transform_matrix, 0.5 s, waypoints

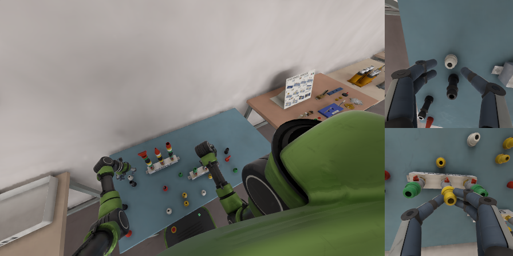R 370 -267 954, -2 12 -99, -18 97 13, 14, tips 0 -16 144, 12 16 145, -12 16 146. L 556 254 865, 0 14 -99, 1 -99 -14, 45, tips 0 31 145, 12 -31 146, -12 -31 146. Base. Camera 101 -32 1788, 55 -26 -79, -43 -90 0
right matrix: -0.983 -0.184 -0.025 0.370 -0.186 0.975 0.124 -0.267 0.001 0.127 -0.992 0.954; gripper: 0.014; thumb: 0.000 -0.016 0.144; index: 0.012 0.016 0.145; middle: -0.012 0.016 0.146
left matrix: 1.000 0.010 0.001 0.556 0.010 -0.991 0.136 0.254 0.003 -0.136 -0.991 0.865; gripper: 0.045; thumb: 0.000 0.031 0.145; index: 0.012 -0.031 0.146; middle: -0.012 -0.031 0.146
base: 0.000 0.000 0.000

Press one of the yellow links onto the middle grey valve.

right matrix: -0.982 -0.187 0.001 0.371 -0.186 0.975 0.121 -0.267 -0.024 0.118 -0.993 0.927; gripper: 0.000; thumb: 0.000 0.010 0.130; index: 0.012 -0.006 0.135; middle: -0.012 -0.008 0.135
left index: 0.012 -0.030 0.147
